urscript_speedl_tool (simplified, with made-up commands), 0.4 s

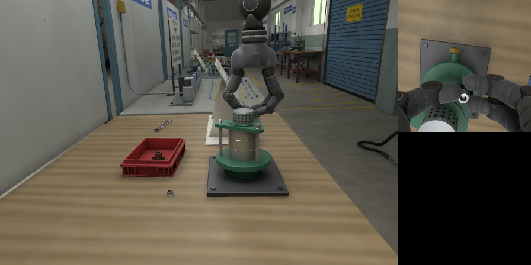R 132 180 736, -1 100 0, 100 1 0, 4, tips 0 -15 159, 15 8 159, -15 14 161. Base. Camera 329, -1 29 96, 100 4 0

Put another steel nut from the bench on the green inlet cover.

speedl(in_tool([-0.003, 0.012, 0.001, 0.00, 0.00, 1.25]), a=5)
rq_move(255)
set_thumb([0.000, 0.000, 0.000])
set_index([0.000, 0.000, 0.000])
set_middle([0.000, 0.000, 0.000])
set_base([0.000, 0.000, 0.000])
